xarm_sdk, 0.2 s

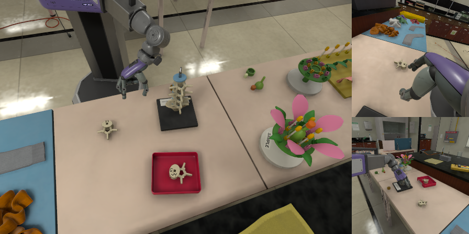R 550 349 924, 40 8 -91, 18 -98 -1, 63, tips 15 9 122, 24 86 123, 7 87 123, -8 31 78, -18 32 70. Base. Camera 1023 482 1551, -51 4 -86, -1 100 6
arm.set_servo_cartesian([549.9, 349.4, 923.5, -179.5, -24.0, 10.4])
arm.set_gripper_position(571)
arm.move_thumb(15.0, 8.8, 122.2)
arm.move_index(23.5, 86.0, 123.3)
arm.move_middle(6.8, 86.7, 122.6)
arm.move_ring(-8.4, 31.4, 78.3)
arm.move_little(-18.2, 32.1, 70.2)
base.move(0.0, 0.0, 0.0)

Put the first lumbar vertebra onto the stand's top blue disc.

arm.set_servo_cartesian([575.9, 307.2, 890.7, -179.7, -24.0, 10.2])
arm.set_gripper_position(575)
arm.move_thumb(14.8, 8.0, 122.3)
arm.move_index(23.5, 86.0, 123.4)
arm.move_middle(6.7, 86.8, 122.6)
arm.move_ring(-8.4, 31.6, 77.5)
arm.move_little(-18.0, 32.2, 70.2)
base.move(0.1, 0.0, 0.0)
